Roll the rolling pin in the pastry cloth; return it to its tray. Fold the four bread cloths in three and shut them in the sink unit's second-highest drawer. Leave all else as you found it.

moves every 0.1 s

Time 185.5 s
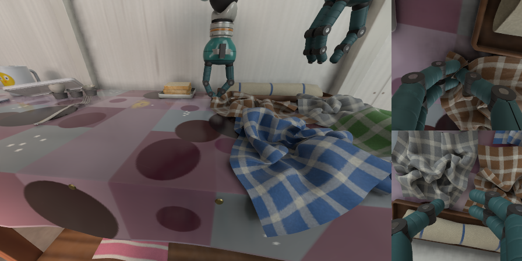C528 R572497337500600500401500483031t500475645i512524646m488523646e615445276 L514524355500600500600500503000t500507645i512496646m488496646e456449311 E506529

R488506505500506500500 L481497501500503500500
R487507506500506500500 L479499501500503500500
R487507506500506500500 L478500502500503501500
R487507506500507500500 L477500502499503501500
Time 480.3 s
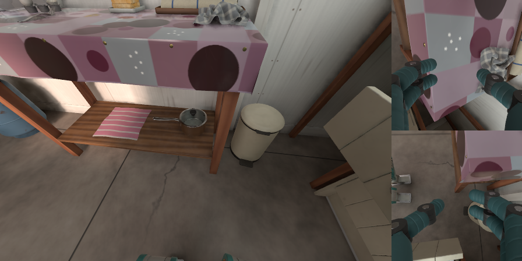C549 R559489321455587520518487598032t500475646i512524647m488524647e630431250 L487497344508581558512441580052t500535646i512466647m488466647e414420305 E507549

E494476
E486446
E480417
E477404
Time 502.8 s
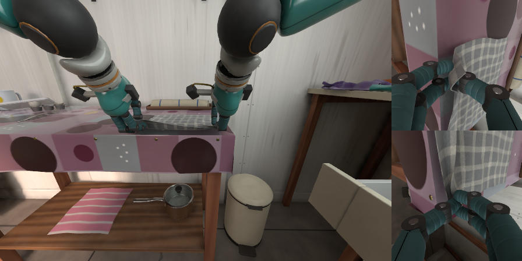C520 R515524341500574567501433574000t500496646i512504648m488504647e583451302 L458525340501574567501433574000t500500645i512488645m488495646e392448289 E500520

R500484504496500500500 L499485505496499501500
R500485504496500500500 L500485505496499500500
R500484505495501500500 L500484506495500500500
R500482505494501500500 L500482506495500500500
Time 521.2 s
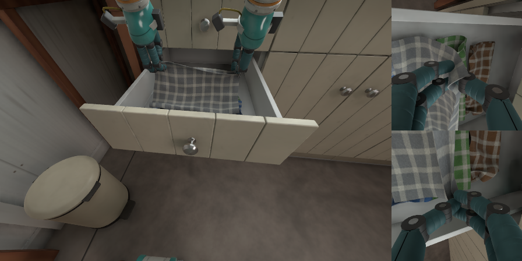C549 R529539346504591541510458590000t500496646i512504648m488501645e589452298 L472539350504591542510458590000t500499644i512489645m488496646e409446311 E507549

R501502502 L500502503
R500504503 L500504503
R500505502501500500500 L500506503
R500507498502500500500 L500508499501500500500
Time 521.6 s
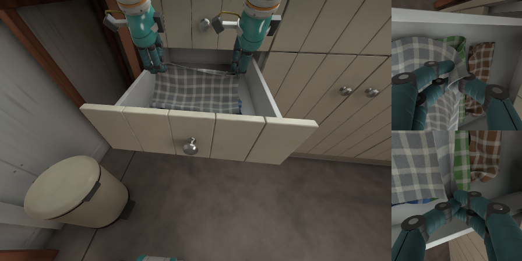C549 R529540347504591542510458590000t500496646i512504648m488501645e588453298 L472541352504591542510458590000t500499644i512489645m488496646e410447311 E507549

R499509494502500500500 L500509495502499499500
R499510491502500500500 L499510491503499499500
R499511490503500500500 L499511490
R499511489 L499511489502500500500
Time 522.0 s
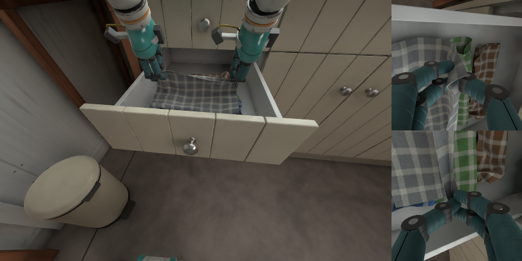C549 R529544344504589544510455589000t500496646i512504648m488501645e589457298 L472545349505589545509455589000t500499644i512489645m488496646e409451311 E507549

R498510489502500500500 L499510489503500500500e499507500
R499509489503500499500 L498510489503501500500e500507500
R499509489503500499500 L498509489502501500500e501507500
R499509490503500500500 L498510489502500500500
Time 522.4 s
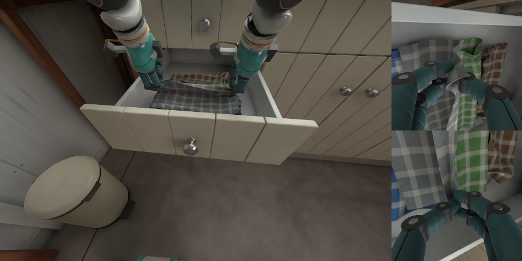C549 R528549339505587548509451587000t500496646i512504648m488501645e588460298 L471550344505588548509452587000t500499644i512489645m488496646e409455311 E507549

R499508490503500500500e498506500 L499508490503500500500
R499509490e497506501 L499508490503500500500
R499508490502500500500e498508500 L499508491502500499500
R499507492502500500500 L499507492502500499500
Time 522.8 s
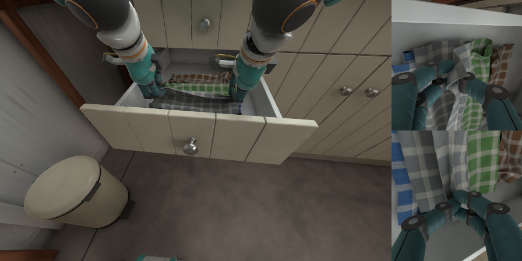C549 R528553335505586551509448585000t500496646i512504648m488501645e588463298 L471553340505586552509448585000t500499644i512489645m488496646e408459311 E507549

R499503495502500500500 L500504495
R500502497 L500502497
hold
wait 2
Rt500529479i500473484m500481488 Lt500475481i500519491m500522487
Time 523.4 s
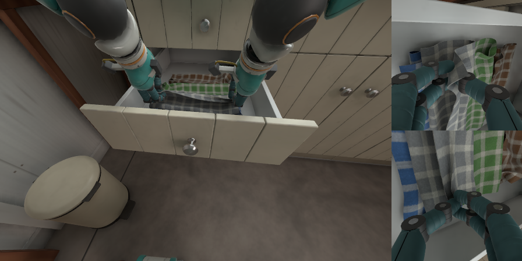C549 R528554333505585553509447584000t500496646i512504648m488501645e588465298 L471554338506585553509447584000t500499644i512489645m488496646e408461311 E507549

Rt500514490i500488492m500494495 Lt500491492i500509496m500509494
R500500500499501499500t500494498i500506497m500510500 L500500500499500500500t500511500i500498501m500493499
R500499499t500486500i500513499m500516502 L500499499t500518502i500494502m500487501
R499499499499500500500t500485501i500513499m500518503 L500499499499500500500t500520503i500492503m500484502
Rt500489501i500510501 L500499499499500501500t500515502i500494502
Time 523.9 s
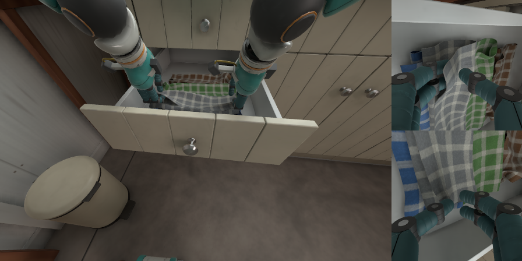C549 R527554333506585552509448585012t500485645i512514646m488514646e587465298 L471554338506585552509448585012t500515645i512485646m488486646e408460311 E507549

R500500499499500500500t500496500i500504500m500504500 L500499499499500501500t500505500i500498500m500496500
Rt500500501i500500501 L500500499499500500500t500499500m500501500
R500499499499500500500t500501500i500499500m500498500 L500500499
Rt500501500 L500499500499500500500
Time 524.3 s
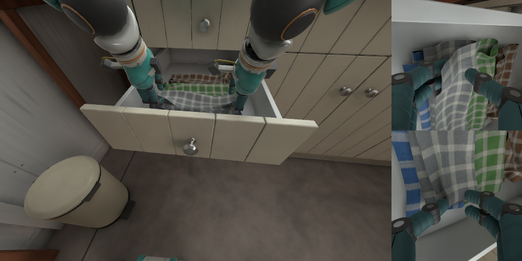C549 R527554333506586551509449586020t500481646i512518647m488518646e587464298 L471554337505586551509449586020t500519646i512483646m488482647e408460311 E507549

L500499500
L500500500
hold
hold
R499500498498500500500 L500500498499500500500
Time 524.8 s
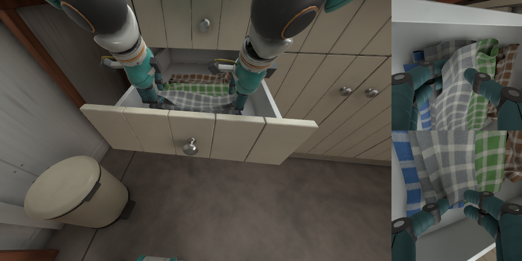C549 R527553333506586550509449586018t500482645i512517646m488517647e588464298 L471554337505587550509450586018t500518646i512483646m488483647e408459311 E507549

R499499496496500500500 L500499496497500500500
R499498495495500501500 L499498495495500500500
R499498492493500501500 L498498492493500501500
R499498490492499501500 L498498490492500501500
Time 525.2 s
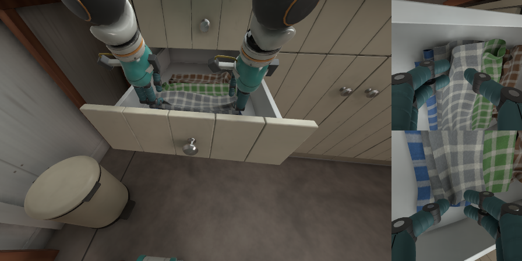C549 R527553329505591542509458590018t500482645i512517646m488517647e588463298 L470553334504591542509458590018t500518646i512483646m488483647e408457311 E507549

R499497490492500501500 L499497490492500501500
R499497490492500501500 L499497490492500501500e502489501
R499496490491500501500e501491500 L499496490492500501500
R499491492493500501500e501488500 L499491492493500501500
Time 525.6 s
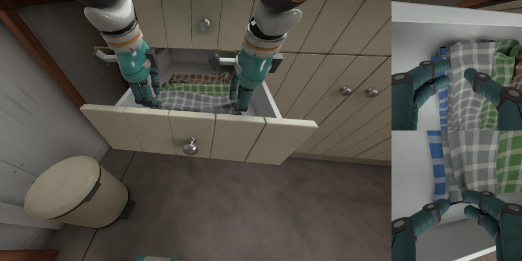C549 R526551325503595530510469595018t500482645i512517646m488517647e589460298 L470552329503595531510469594018t500518646i512483646m488483647e408453311 E507549

R499485495495500501500e501485500 L499485494494500501500
R499479497496500500500e504484499 L500478497
R500472500e504482498 L500472500498500500500
R500469501499500500500e505480497 L500470501
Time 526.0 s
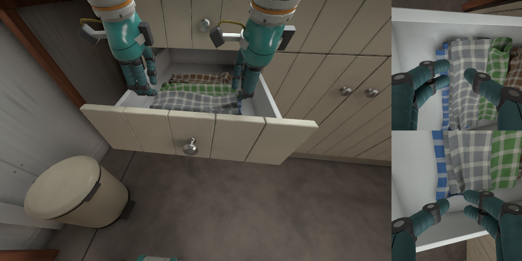C549 R526543324503596526510473596018t500482645i512517646m488517647e590453297 L470543328503596527510473596018t500518646i512483646m488483647e406446309 E507549

R500470501498500500500e504480497 L500470501499500501500
R500471502e506481496 L500471501498500501500
R500472502499500500500e504482496 L500472501
R500477501 L500477501
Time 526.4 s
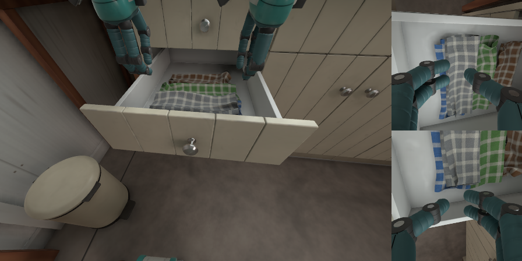C549 R526528324502597525510475596018t500482645i512517646m488517647e592444296 L470529328503597525510475596018t500518646i512483646m488483647e404437307 E507549

R500485500499500500500 L500485501
R501493500 L500493500
L500498500
hold
hold
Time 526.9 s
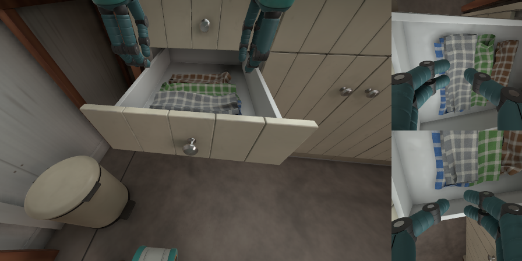C549 R526525324502597524510476597018t500482645i512517646m488517647e593442295 L470526328502597525510475596018t500518646i512483646m488483647e403435306 E507549

B499500500
B490500500
B475500500
R499498497 B461500500
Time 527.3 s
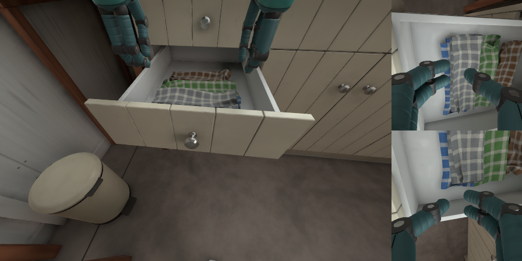C549 R526526324502597523510477597018t500482645i512517646m488517647e593442296 L470526328502597524510476596018t500518646i512483646m488483647e403435307 E507549

R499497496 B454500500
B455500500
B466500500
L500501502499500500500 B483500500
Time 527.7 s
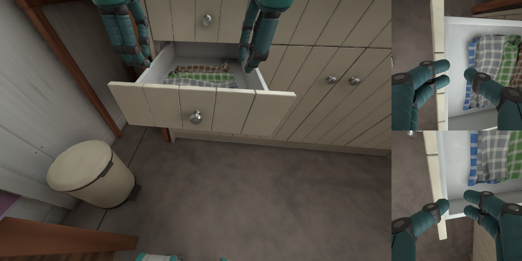C548 R526525324502597524510476597018t500482645i512517646m488517647e593442297 L470526328502597525510475596018t500518646i512483646m488483647e403435307 E507549

L500502503
hold
hold
hold
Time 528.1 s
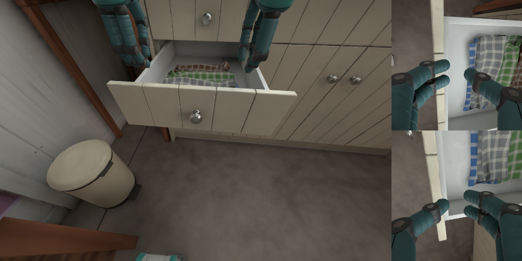C549 R526526324502597524510476597018t500482645i512517646m488517647e593442294 L470526328502597524510476597018t500518646i512483646m488483647e403435305 E507549

hold
hold
hold
R502499500 L501500499500503501500t500494500i500504501m500505500
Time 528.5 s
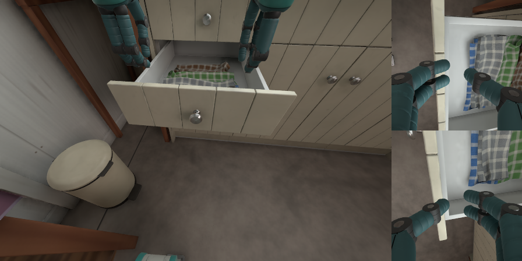C549 R526525324502597524510476597018t500482645i512517646m488517647e593442295 L470526328502597524511476596018t500518646i512483646m488483647e403435305 E507549

R505497499 L501500497501506502500
R508495498 L502500495501510503500t500494500i500505500m500505500
R510494498 L503500494502513503500t500497499i500503499m500503499
R512494498 L503500493502515504500t500490496i500509497m500508497
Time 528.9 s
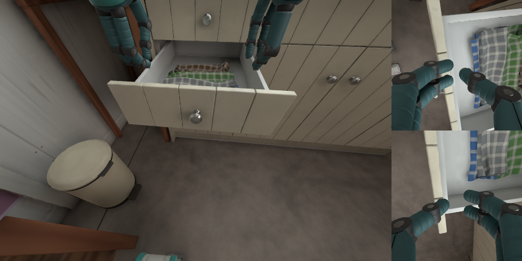C549 R530524323502597524510476597018t500482645i512517646m488517647e596441293 L471526327502597526525475594007t500512646i512488647m488488647e404435306 E507549

R512494498 L503501492502516504500t500496499i500503499m500503499
R512493498 L503501493502515504500t500493497i500506498m500506498
R512493498 L502500493501515504500t500505502i500498501m500498501e506495501
R512493497 L502500493502515504500t500505502m500497502
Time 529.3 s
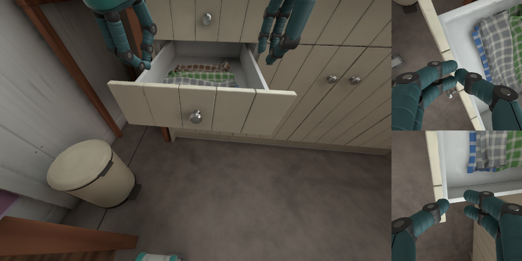C549 R535521322502597524510476597018t500482645i512517646m488517647e601439289 L472526323502596527547475584000t500506643i512493645m488493645e406434307 E507549

R512493497 L503500493502515504500
R512494498 L503500493501515504500
R512494498 L503500493502515504500
R512493498 L503501493502515505500
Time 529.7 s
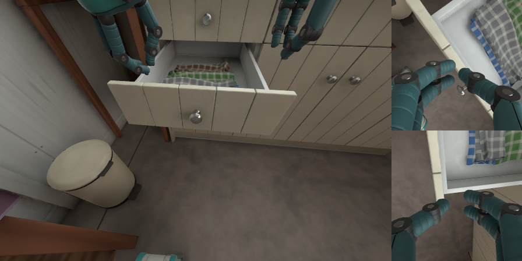C549 R541517321502597524510476597018t500482645i512517646m488517647e606437285 L473526320503595530569477568004t500511645i512490646m488490647e407433307 E507549

R511493498 L503502493502516505500
R511494498 L504503494502515505500e508498504
R511495497 L504504494502515505500e510497504
R511496497 L505505494502515505500e512497504
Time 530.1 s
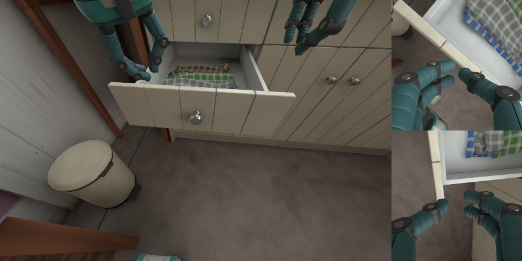C549 R546515320502597524510476597018t500482645i512517646m488517647e610435281 L475528317503595532585481549004t500511645i512490646m488490647e411432309 E507549

R511496497e508497491 L505507493501515505500
R510492498 L505504494502514505500
R509494497 L504505494502514505500
R510497496 L504507493501515505500
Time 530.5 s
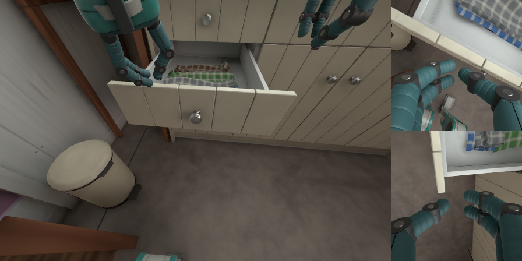C549 R550513319502597524510476597018t500482645i512517646m488517647e614434277 L477530315502594534594486532004t500511645i512490646m488490647e417433311 E507549

R511495498 L505506494502515505500
R510495498 L505506494502515505500
R510495497 L505506493502515505500
R510494497 L505506494502515505500
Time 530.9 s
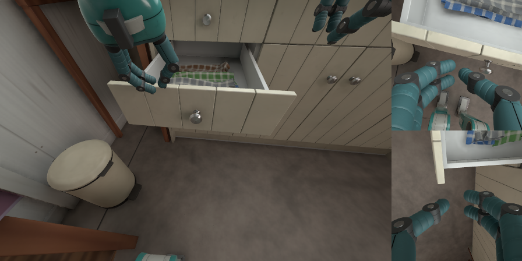C549 R555510318502597524510476597018t500482645i512517646m488517647e618433273 L480533312503593536600494506004t500511645i512490646m488490647e422434313 E507549

R510494497 L505506494502514505500
R511495497 L504509496502511504500
R511495497 L503512497501508503500e512507504
R511494497 L501517499501505502500e511512504
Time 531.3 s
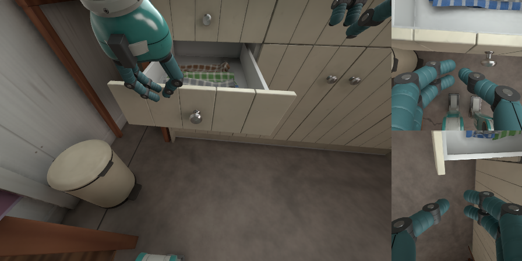C549 R559508316502597524510476597018t500482645i512517646m488517647e621432268 L481538310504593538600500490004t500511645i512490646m488490647e427436314 E507549

R511494497 L501520501502502500500e507516505
R511494497 L500522502
R511494497 L500521502501500500500
R509495498 L500516502501500500500
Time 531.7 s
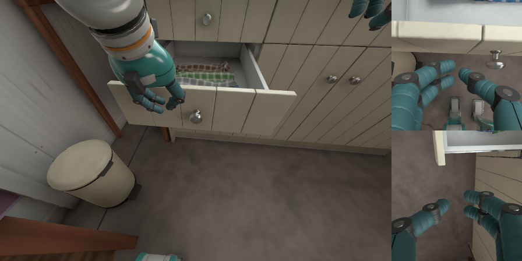C549 R564505315502597524510476597018t500482645i512517646m488517647e624431263 L481547311504592540599500489004t500511645i512490646m488490647e430444316 E507549

R506497499 L500511501
L500505500501500500500
hold
L500500500
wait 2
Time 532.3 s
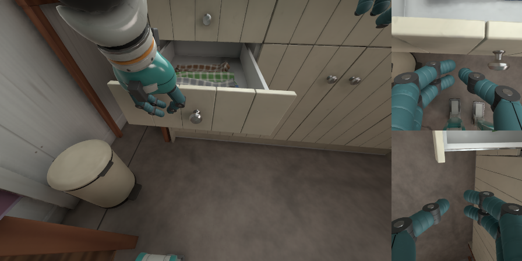C549 R565505315502597524510476597018t500482645i512517646m488517647e625431261 L481549311504591541599501489004t500511645i512490646m488490647e430447317 E507549

L500500502
L500500503
L501500505501500499500
L501500507502500499500
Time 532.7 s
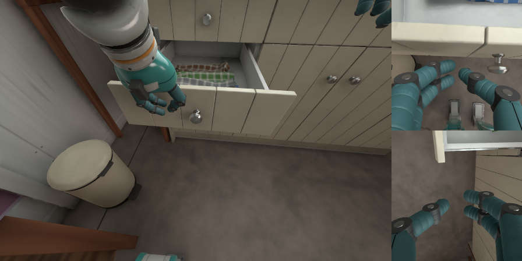C549 R565505315502597524510476597018t500482645i512517646m488517647e625431261 L481549313505591541599500489004t500511645i512490646m488490647e430447317 E507549

L501500508502500500500
L501500509502500500500
L502500510502500499500e501497500
L501501511503499499500
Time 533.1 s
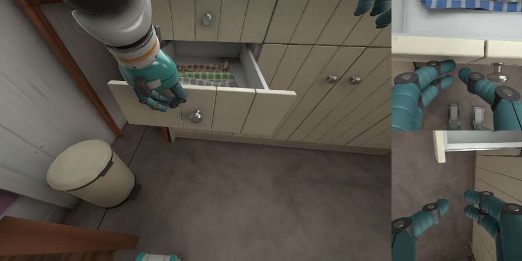C549 R565505315502597524510476597018t500482645i512517646m488517647e625431261 L482549317505590544599500490004t500511645i512491646m488490647e430447317 E507549

L502500516504500499500
L503500519504500500500i500499501
L503500521505500500500
L503500523506500499500
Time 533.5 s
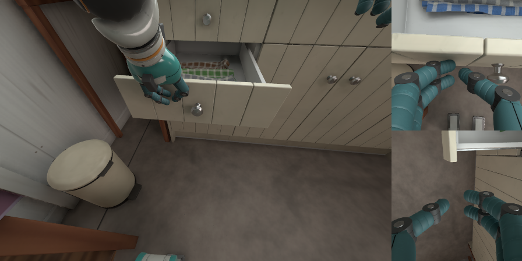C549 R565505315502597524510476597018t500482645i512517646m488517647e625431261 L483549324505587549599500490004t500511645i512490646m488490647e430447317 E507549

L503501523506500499500i500499501
L503500524505500499500e502500500
L503500523505500499500e503500500
L503501524506500500500e502501501
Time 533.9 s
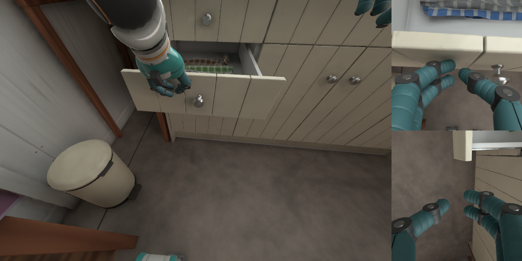C549 R565505315502597524510476597018t500482645i512517646m488517647e625431261 L484549333506583555600499490004t500511645i512490647m488490647e430448317 E507549

L503501524506500500500e502502501
L503500524505500499500
L503500525505501499500
L503500526505501499500
